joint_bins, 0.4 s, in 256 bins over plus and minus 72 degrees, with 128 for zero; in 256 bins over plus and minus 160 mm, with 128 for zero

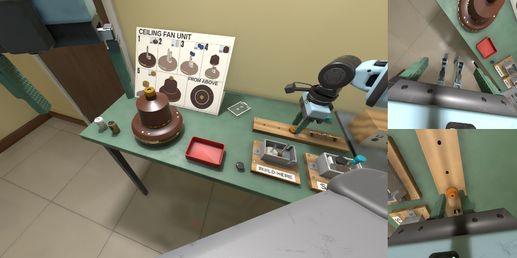R joints -8 102 28 105 96 -77 -32, 433 -495 47, -1 -1 -100, 81 -59 0, 32. L joints 152 25 -87 98 -58 101 -102, 425 77 310, 0 0 -100, 0 -100 0, 110. Torso joints 362. Base. Camera 204 -23 440, 63 -20 -75, -30 -95 0

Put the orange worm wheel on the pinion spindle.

127 128 127 128 128 130 128 75 128 128 128 128 128 128 128 255 128 128 128 128
